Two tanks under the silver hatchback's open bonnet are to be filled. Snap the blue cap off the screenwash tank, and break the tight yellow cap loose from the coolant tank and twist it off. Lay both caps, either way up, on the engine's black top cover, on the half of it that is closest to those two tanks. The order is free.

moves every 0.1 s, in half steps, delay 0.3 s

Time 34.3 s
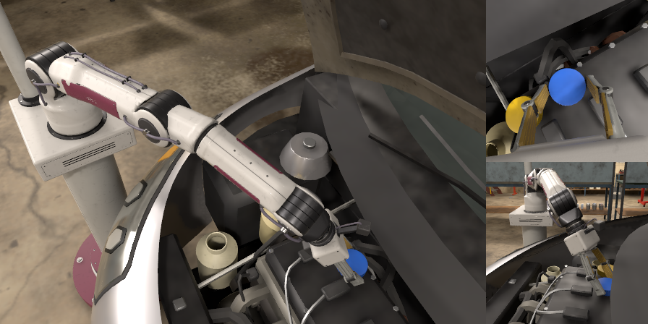C548 R569706355556583505509500400079

R439430505500500500521
R426432510
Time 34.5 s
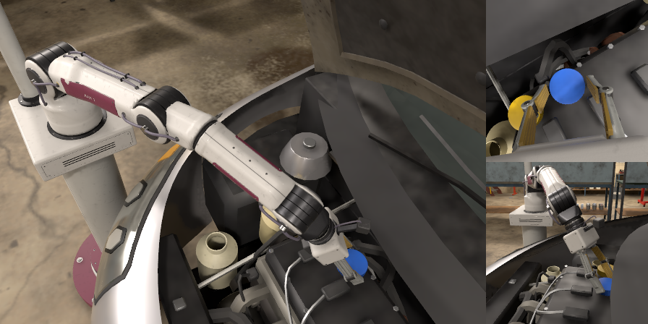C548 R568703355556583505509500400079

R414436511500500500517
R404438514
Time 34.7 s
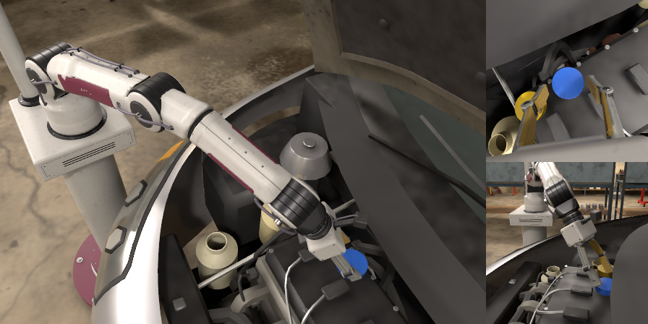C548 R565697355556583505509500400084

R401440515500500502507
R413448514
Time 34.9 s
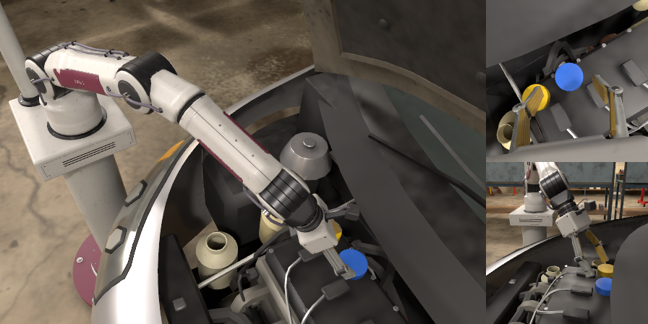C548 R559692356556583505509500400100

R433458511
R461476508
